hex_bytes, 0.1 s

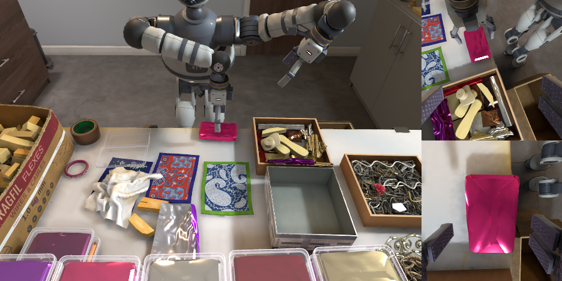R 26 680 835, 0 100 0, 8 0 100, 101. L 230 484 820, -47 87 18, 36 0 93, 120. Camera 749, 0 68 73, 100 0 0

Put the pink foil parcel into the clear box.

7FE7FE856800800800288800800800800800800000
